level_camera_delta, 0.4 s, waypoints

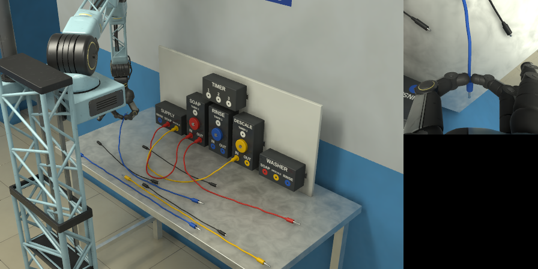R -380 1280 2491, -2 99 10, -98 -4 18, 1, tips 0 -14 159, 30 112 167, 0 10 161, -30 112 167. Camera 1382, 0 48 88, 100 0 0

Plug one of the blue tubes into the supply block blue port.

R563512476498550498499t500504498i500509494m500493496r500505496
